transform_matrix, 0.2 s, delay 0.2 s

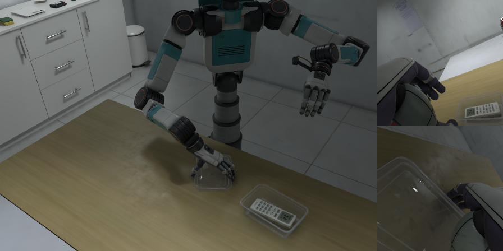R 533 -179 3, 13 -5 -99, 25 97 -2, 93, tips 11 -23 115, 21 121 108, 4 123 112, -13 120 111, -28 111 91. L 581 112 273, 34 -37 -86, -82 33 -46, 43, tips 15 -17 122, 21 -76 123, 4 -73 123, -12 -73 120, -28 -76 107. Camera 1526 -367 932, -82 9 -57, 15 99 -5
right matrix: -0.959 0.250 0.131 0.533 0.245 0.968 -0.055 -0.179 -0.141 -0.021 -0.990 0.003; gripper: 0.093; thumb: 0.011 -0.023 0.115; index: 0.021 0.121 0.108; middle: 0.004 0.123 0.112; ring: -0.013 0.120 0.111; little: -0.028 0.111 0.091
left matrix: -0.455 -0.823 0.339 0.581 -0.869 0.327 -0.371 0.112 0.194 -0.464 -0.864 0.273; gripper: 0.043; thumb: 0.015 -0.017 0.122; index: 0.021 -0.076 0.123; middle: 0.004 -0.073 0.123; ring: -0.012 -0.073 0.120; little: -0.028 -0.076 0.107

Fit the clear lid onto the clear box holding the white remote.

right matrix: -0.990 -0.022 0.143 0.506 -0.025 1.000 -0.019 -0.109 -0.142 -0.022 -0.990 0.003; thumb: 0.016 -0.026 0.112; index: 0.021 0.117 0.110; middle: 0.003 0.119 0.114; ring: -0.013 0.116 0.113
left matrix: -0.646 -0.647 0.407 0.538 -0.737 0.387 -0.555 0.108 0.201 -0.658 -0.726 0.201; gripper: 0.030; thumb: 0.015 -0.022 0.121; index: 0.021 -0.067 0.123; middle: 0.004 -0.068 0.123; ring: -0.012 -0.069 0.120; little: -0.028 -0.071 0.108
